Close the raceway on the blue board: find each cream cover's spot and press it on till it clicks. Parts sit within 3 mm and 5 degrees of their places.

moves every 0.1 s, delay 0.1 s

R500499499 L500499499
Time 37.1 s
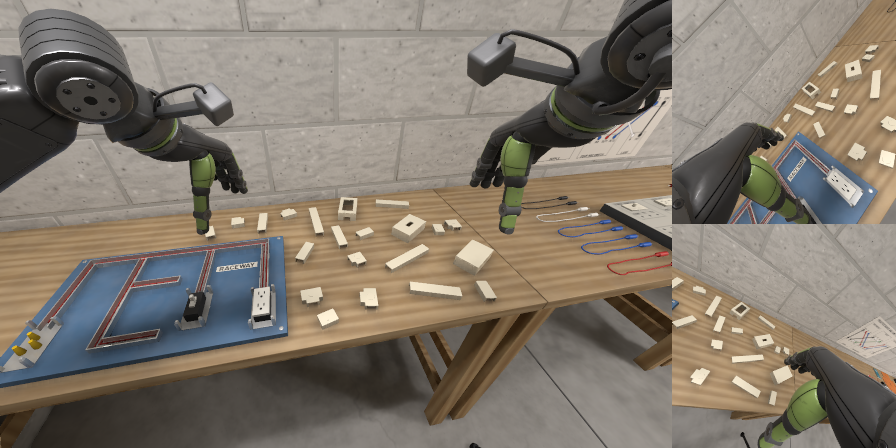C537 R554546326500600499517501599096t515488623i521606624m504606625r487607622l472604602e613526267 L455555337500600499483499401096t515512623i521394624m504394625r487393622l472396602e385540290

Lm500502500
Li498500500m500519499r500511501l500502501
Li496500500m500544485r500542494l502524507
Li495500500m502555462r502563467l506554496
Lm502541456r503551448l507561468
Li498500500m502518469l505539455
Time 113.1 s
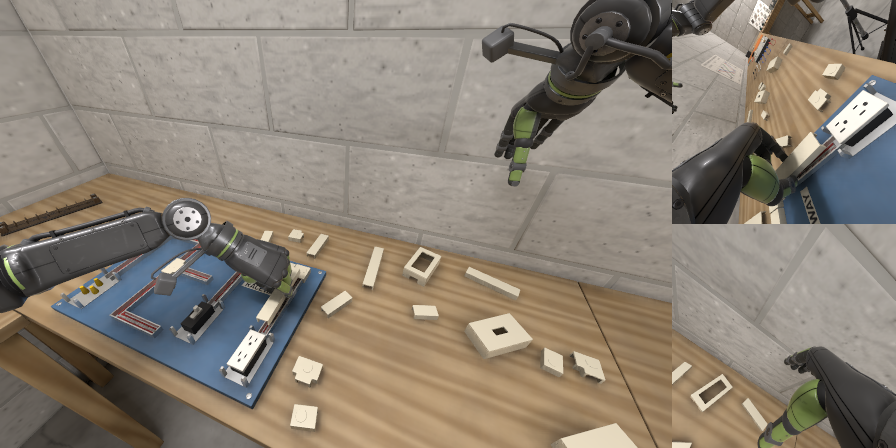C537 R574545352500600500535500594096t515488623i521606624m504606625r487607622l472604602e608527273 L472606334517595525407507536011t516472624i515436625m506455562r490457556l478458551e382560289

hold
L500500498501502502500
L500502497501504503500
L501505498
L501507499
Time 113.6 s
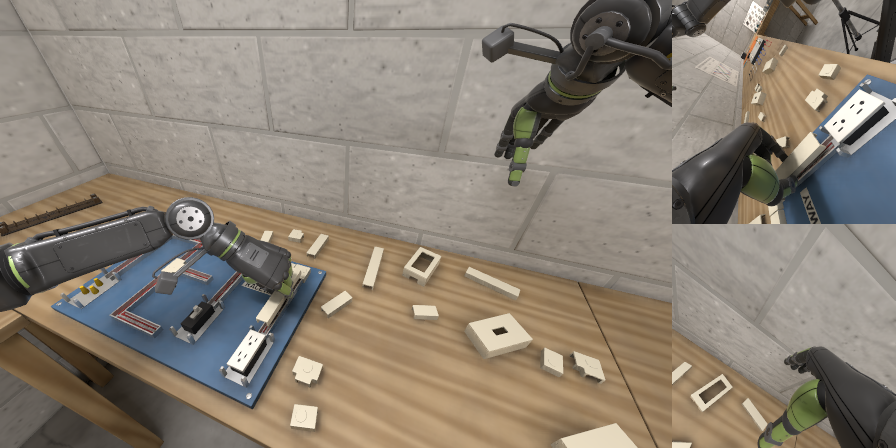C537 R574545352500600500535500594096t515488623i521606624m504606625r487607622l472604602e608527273 L472607334516595525408505539011t516472624i515436625m506455562r490457556l478458551e383560289

L500508499
L500508499
L500506499
L500504499
L500504499
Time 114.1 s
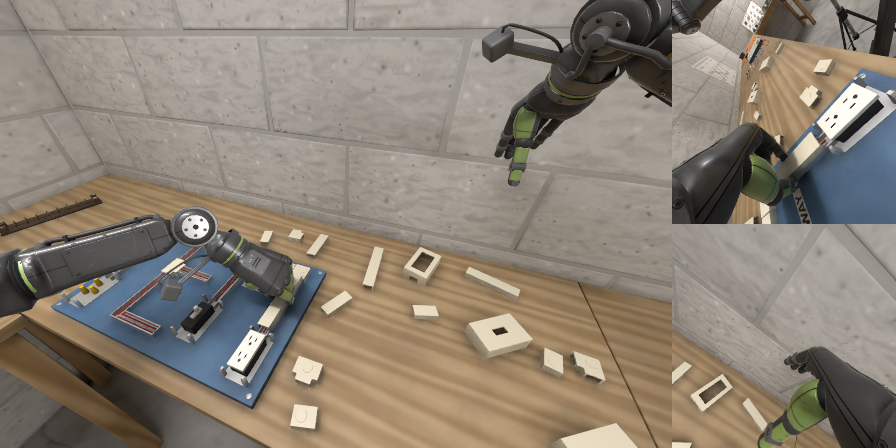C537 R574545352500600500535500594096t515488623i521606624m504606625r487607622l472604602e608527273 L472611334516595525408505539011t516472624i515436625m506455562r490457556l478458551e383562289

L500504499
L500503499
hold
hold
Lt500488497
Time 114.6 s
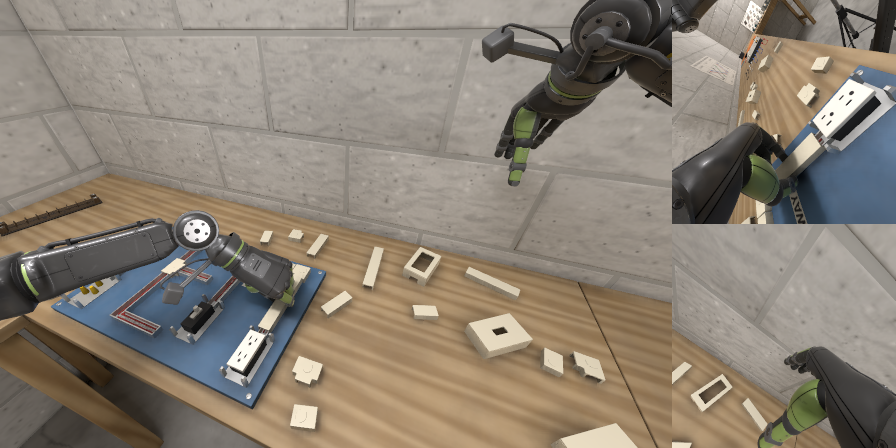C537 R574545352500600500535500594096t515488623i521606624m504606625r487607622l472604602e608527273 L472613334516595525408505539011t516472624i515436625m506455562r490457556l478458551e383562289

Lt500484496i502515495m500500501r500500501
L501501499499501500500t502473490i505526489m500500502r500501501
L501504499t504464484i507535483m500500501
L501509500499500501500t504464484
L501512499t504464484r500499499
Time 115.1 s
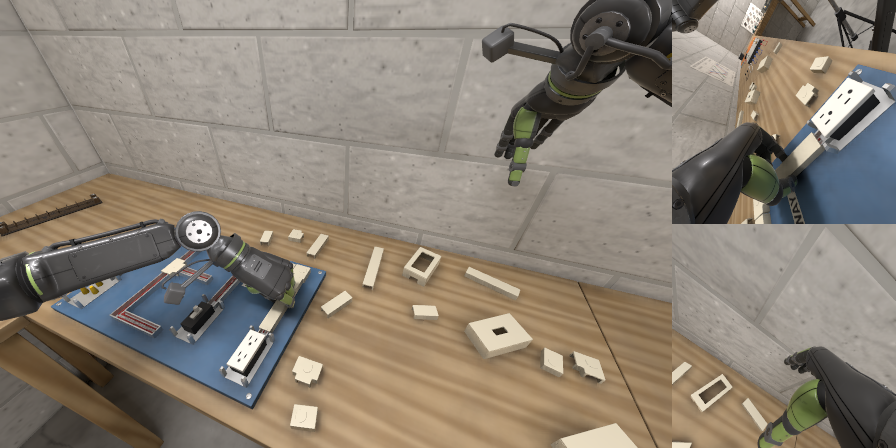C537 R574545352500600500535500594096t515488623i521606624m504606625r487607622l472604602e608527273 L472615334516596524408505540010t516471624i515437625m506455563r490458557l478458551e384563290

L500514499m500500499
L500517499i507535482
L501517499
L501517499
hold
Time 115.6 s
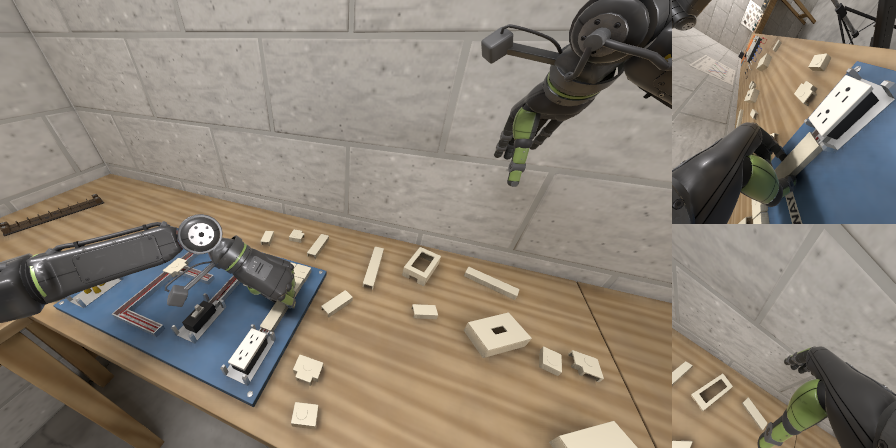C536 R574545353500600500535500594096t515488623i521606624m504606625r487607622l472604602e608528275 L472615335516595525408505539010t514471623i515437625m507455563r490457556l478458551e384564291

hold
L501508499
L501501499t503473490i505527488e501496502
L501499499t501490497i502510497
L501499499t499501500i500499500
L501499498t498502500i499497500
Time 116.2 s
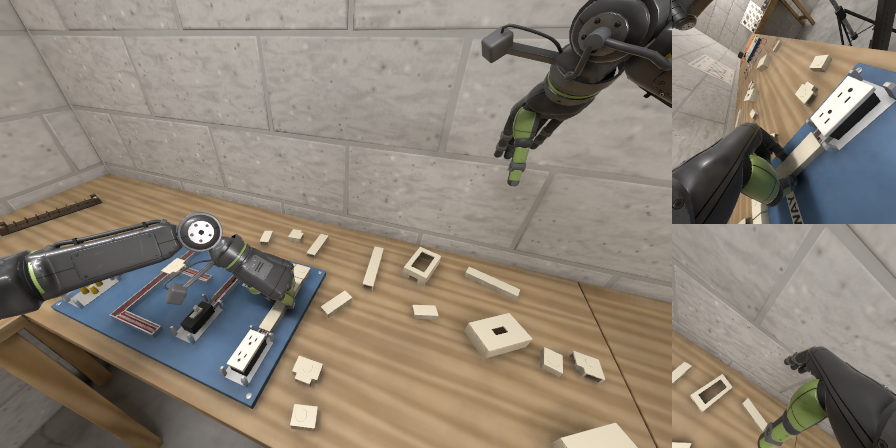C537 R574545353500600500535500594096t515488623i521606624m504606625r487607622l472604602e608527273 L472615334515596524408505540011t516472624i516437625m507455562r490457556l478458551e384562290

L501496498t499499500i500499500
L501489499t499501499i500498500
L505481502t500505499i500493500m500501503r500501502l500501501
L519479510497500500500t500506500m500501507r500500504l500501504
L534481519495499501500t500505501m500502507r500501504l500501503
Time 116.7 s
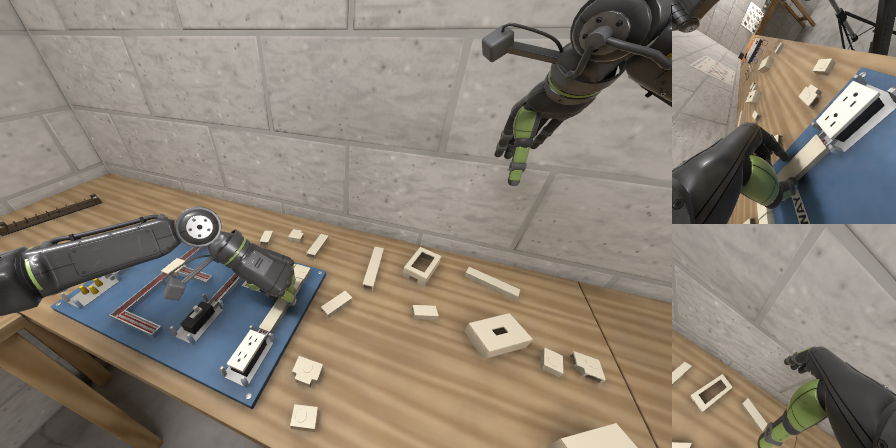C537 R574545352500600500535500594096t515488623i521606624m504606625r487607622l472604602e608527273 L473611334515596524408505540016t515475623i515433625m507456563r490457556l478459551e384561291

L545489526494498503500t500502501i500498500m500500506r500503504l501501505
L549496529493498503500i500499500m500500505r500503504l500500503
L551499530493499502500r500501504l500500503e557498538
L551499529493498502500r500499503l500500502e561498533
L551500529493498503500m500500501r500500502e565499527
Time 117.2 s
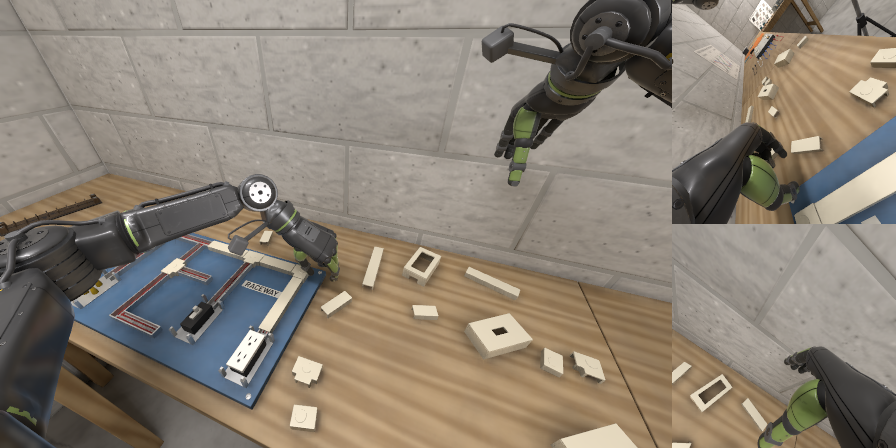C537 R574545352500600500535500594096t515488623i521606624m504606625r487607622l472604602e608527273 L495607347511599512407506537023t515480624i515427625m507457573r490460563l478460557e407561310

L550501529493498502500r500500502e570501522
L545502527495498502500l501501501e567499514
L540503524495499501500
L528508517497499501500
L515513509499499501500
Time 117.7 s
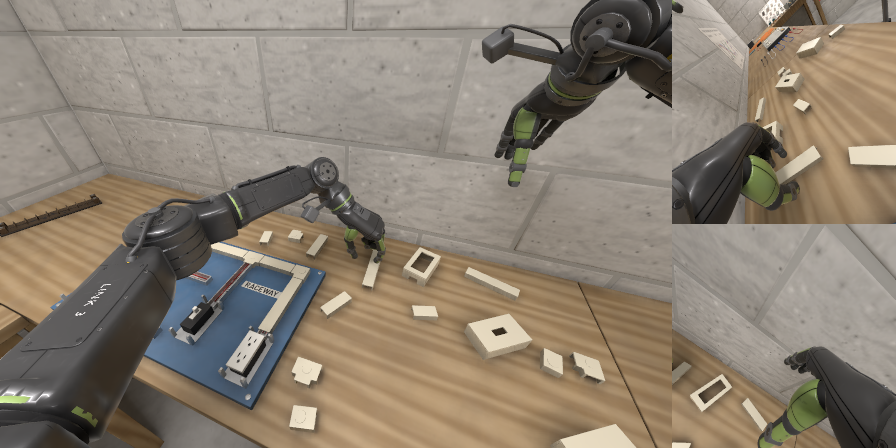C537 R574545352500600500535500594096t515488623i521606624m504606625r487607622l472604602e608527273 L520608361507600499406507534023t515480624i515427625m507457574r490460566l479461559e443560320

L504510504500499500500
hold
hold
hold
hold
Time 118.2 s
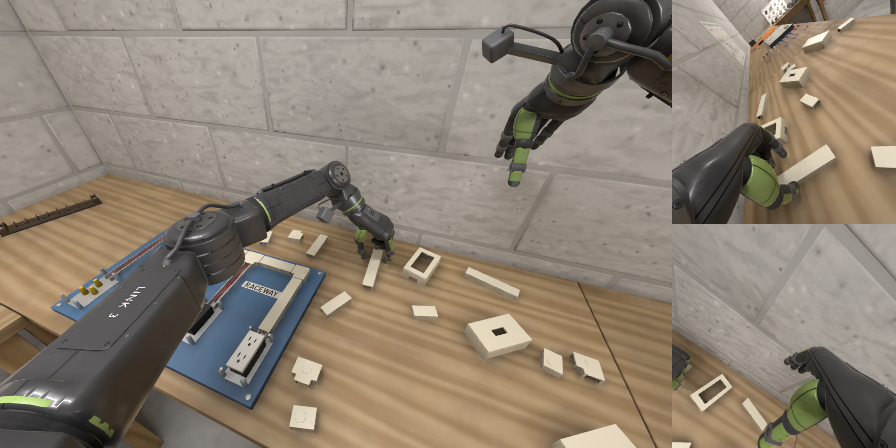C537 R574545352500600500535500594096t515488623i521606624m504606625r487607622l472604602e608527273 L525612364506600497406507533023t515480624i515427625m507457574r490460566l479461559e452562320

hold
hold
L497499499
hold
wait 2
L500504498
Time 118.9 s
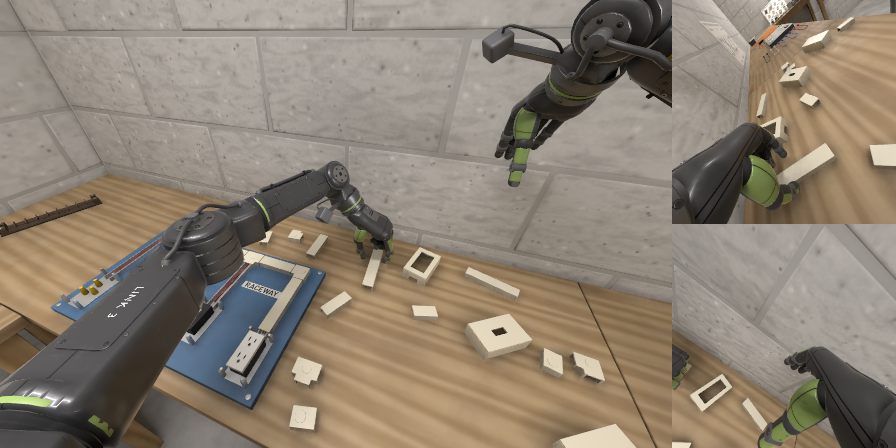C537 R574545352500600500535500594096t515488623i521606624m504606625r487607622l472604602e608527273 L524612364506600497406507533023t515480624i515427625m507457574r490460566l479461559e451562320

L500509498
L500512499
L499511499500500500500t501495500i500504500
L499509499
L499505498t500495500i500504500
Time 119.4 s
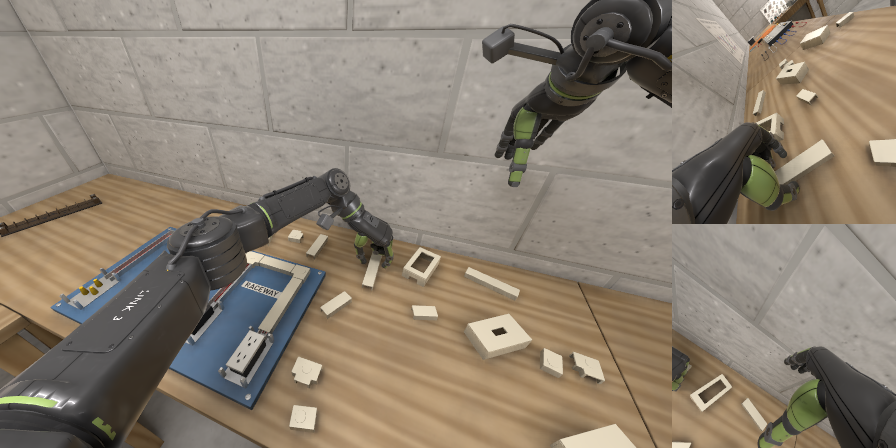C537 R574545352500600500535500594096t515488623i521606624m504606625r487607622l472604602e608527273 L525618364506600497406506533020t515478624i515429625m507457574r490460566l479461559e452566319

L499501498t500496500i500504500
Lt500496500i500504500
Lt500496500i500504500
L499499499t500496500i500504500
Lt500499500i500501500
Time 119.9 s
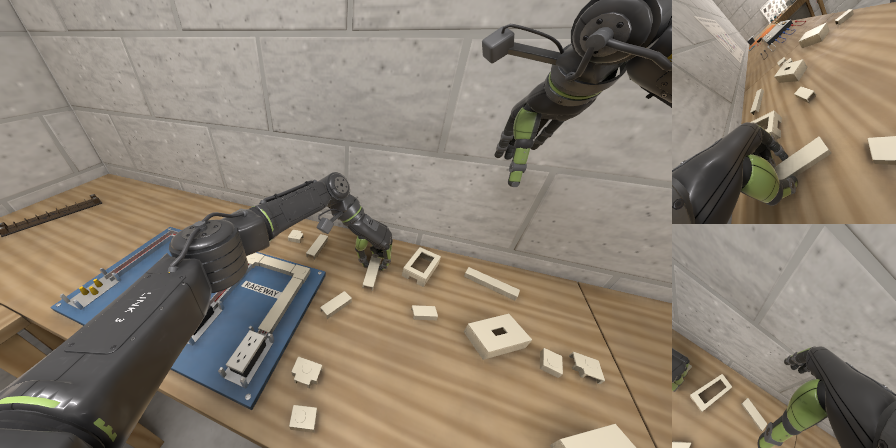C537 R574545352500600500535500594096t515488623i521606624m504606625r487607622l472604602e608527273 L525619364506600497406507533012t515472624i515434626m507457574r490460566l479461559e452566319

Lt500495498i500506498m500500499r500500499l500500499
Lt500490497i501510497m500500497r500500497l500500497
Lt501489497i502511497l501500497
L499497499t501488497m500500497r500500497
L498488498m500500497r500500497l501499498
L497476498500499500500m500500497l500500498
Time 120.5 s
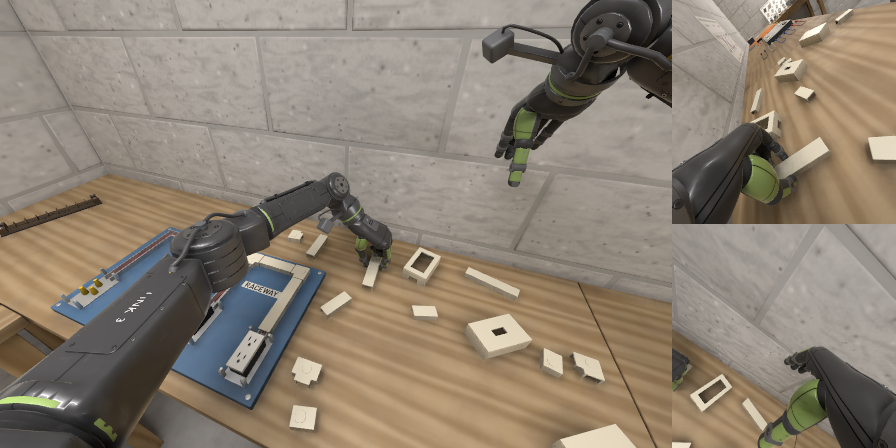C537 R574545352500600500535500594096t515488623i521606624m504606625r487607622l472604602e608527273 L525619364506600497406506533010t515471624i516435625m507457571r490460563l479461556e453566319

L488464499500494500500i501511497m500500497r500500497l500500498e478481502
L476458500500487500500m500500497r500500497l500500498e459477501
L458467501500477500500e437481496
L445481501500469500500m500500497r499499497l500499498e427486489
L438493501499465499500e426488480
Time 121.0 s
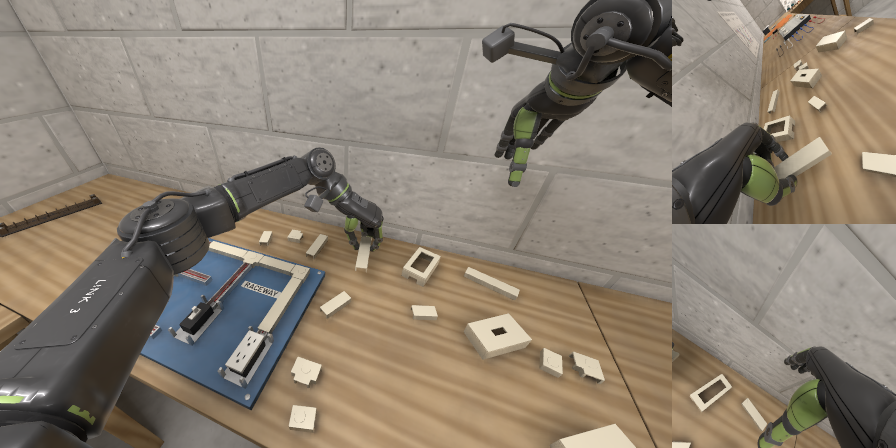C537 R573545352500600500535500594096t515488623i521606624m504606625r487607622l472604602e608527273 L512602365505600499400505508010t515471624i516435625m507457566r491460559l479460553e426555318

L437496501499464499500
L438499501499464499500m500499499r500499499l500499499
L439499501499464499500
L439499501499464500500
L439499501500463500500m500499499r500498499e464490469
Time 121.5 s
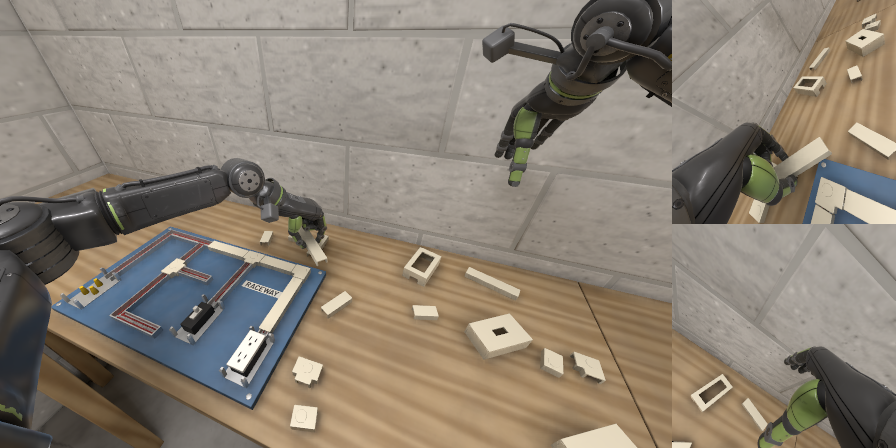C537 R574545352500600500535500594096t515488623i521606624m504606625r487607622l472604602e608527273 L479601367506600502417507445011t515471624i516435625m507456563r490458557l478459551e395550302

L439499502500463500500e469493470
L439499502499463500500e474498472
L439499502499463500500e479501475
L439499502500464500500e483503478
L439498502500464500500e487502482
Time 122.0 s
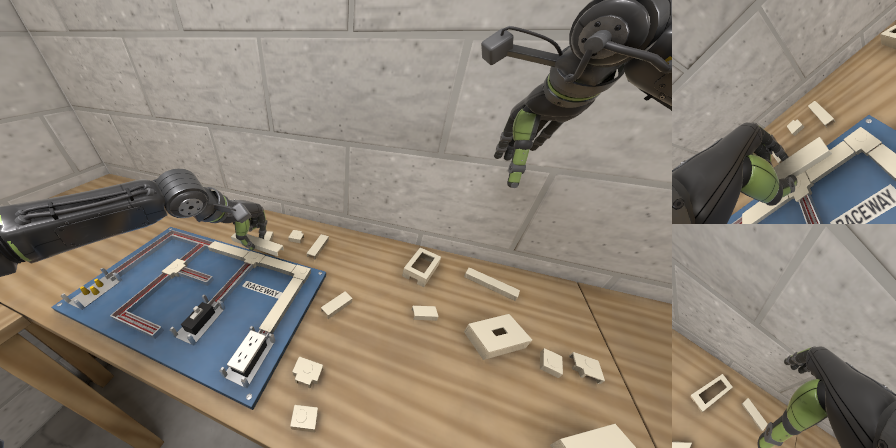C537 R574545352500600500535500594096t515488623i521606624m504606625r487607622l472604602e609528273 L449601369504600505464506407011t515471624i516435625m507455563r490457556l478459551e383549289

L439499502500463500500e490502485
L439499503500463500500e493502489
L439499503499463500500e495502492
L440499502499464500500e498501497
L439499502500464501500e501500502
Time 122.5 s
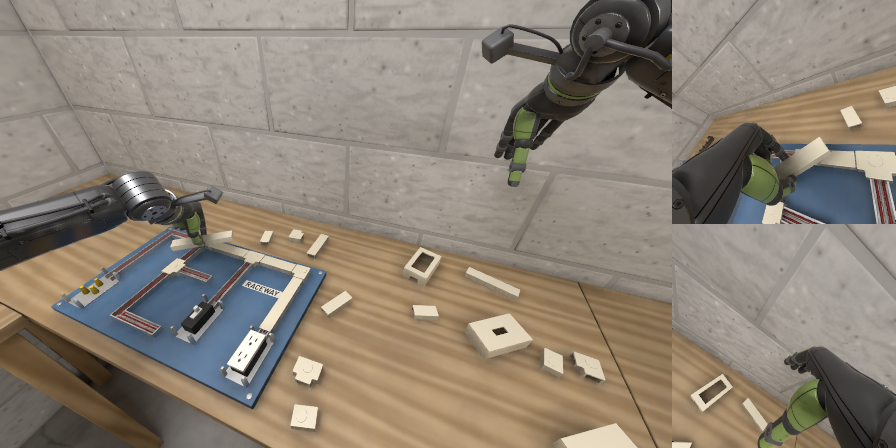C537 R574545352500600500535500594096t515488623i521606624m504606625r487607622l472604602e609527273 L415601371501600506531506405011t515471624i516435625m507455563r490457556l478459551e377550281

L439499503500463501500e503499505
L440499503500463500500e506498510
L443501502499465500500
L449505502499469501500
L467511501500479501500
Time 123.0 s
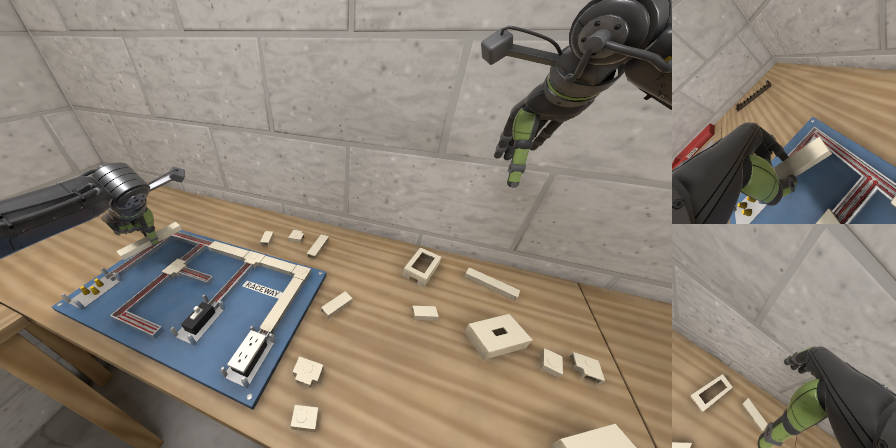C537 R574545352500600500535500594096t515488623i521606624m504606625r487607622l472604602e609528273 L382602373497600505583506445011t515471624i516435625m507455563r490457556l478459551e379550283

L485515500500490501500
L496510500
hold
hold
hold
